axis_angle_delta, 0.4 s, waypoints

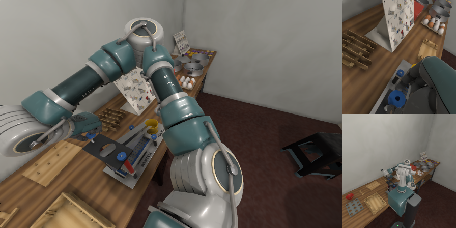R 466 -173 273, 24 2 -97, 12 -99 1, 13, tips 15 27 124, 15 67 125, 6 44 65, -10 42 57, -22 41 52. Base. Head -65 45. Camera 88 -77 626, 30 -64 -71, -91 -42 0

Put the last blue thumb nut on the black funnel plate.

position: 0.3 0.8 -0.9; rotation: 0.78 -0.11 0.61 0.1; gripper: 0.0; thumb: 0.1 0.7 -0.1; index: 0.1 -0.7 -0.1; middle: 0.0 0.0 0.0; ring: 0.0 0.0 0.0; little: 0.0 0.0 -0.1
base: 0.0 0.0 0.0
